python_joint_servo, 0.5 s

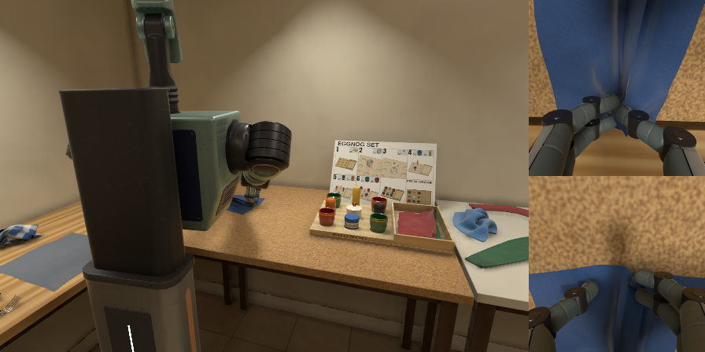R joints 57 -19 40 -8 -98 -157, 647 -36 21, -1 4 -100, -99 14 2, 38, tips 0 -28 145, 12 27 147, -12 27 146. L joints 61 -8 43 -4 -103 -2, 678 154 59, 1 0 -100, -99 14 -1, 0, tips 0 7 143, 12 -6 145, -12 -6 145. Torso joints 630. Base. Camera -596 -389 510, 93 23 -28, 23 -97 -2
right.servo_j([0.998, -0.337, 0.698, -0.141, -1.715, -2.736])
right.gripper.move(0.038)
right.move_thumb(0.000, -0.028, 0.145)
right.move_index(0.012, 0.027, 0.147)
right.move_middle(-0.012, 0.027, 0.146)
left.servo_j([1.061, -0.147, 0.743, -0.074, -1.799, -0.032])
left.gripper.move(0.000)
left.move_thumb(0.000, 0.007, 0.143)
left.move_index(0.012, -0.006, 0.145)
left.move_middle(-0.012, -0.006, 0.145)
torso.move(0.630)
base.move(0.000, 0.000, 0.000)

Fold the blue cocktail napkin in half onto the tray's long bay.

right.servo_j([1.060, -0.342, 0.597, -0.127, -1.685, -2.713])
right.move_thumb(0.000, -0.029, 0.146)
right.move_index(0.012, 0.027, 0.146)
right.move_middle(-0.012, 0.026, 0.146)
left.servo_j([1.062, -0.146, 0.741, -0.074, -1.798, -0.032])
left.move_thumb(0.000, 0.003, 0.142)
left.move_index(0.012, -0.002, 0.144)
left.move_middle(-0.012, -0.003, 0.144)
